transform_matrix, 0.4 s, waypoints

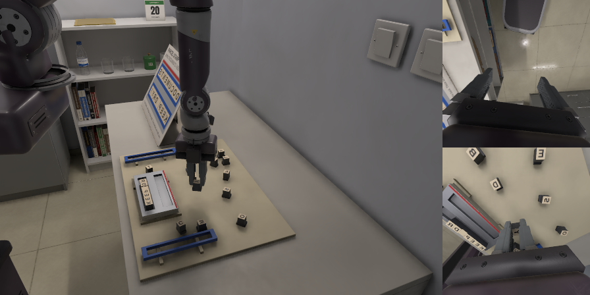R 83 -497 905, 0 0 -100, -20 -98 0, 17. L 350 -16 1031, 0 0 -100, 0 100 0, 94. Base. Camera -559 -495 1381, 86 -8 -51, -9 -100 2
right matrix: 0.979 -0.202 -0.001 0.083 -0.202 -0.979 0.000 -0.497 -0.001 0.000 -1.000 0.905; gripper: 0.017
left matrix: -1.000 0.000 -0.001 0.350 0.000 1.000 0.003 -0.016 0.001 0.003 -1.000 1.031; gripper: 0.094
base: 0.000 0.000 0.000

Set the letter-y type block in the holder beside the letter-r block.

right matrix: 0.995 0.102 0.002 0.143 0.102 -0.995 0.005 -0.379 0.003 -0.005 -1.000 0.906; gripper: 0.012
left matrix: -1.000 0.000 -0.001 0.350 0.000 1.000 0.001 -0.016 0.001 0.001 -1.000 1.031
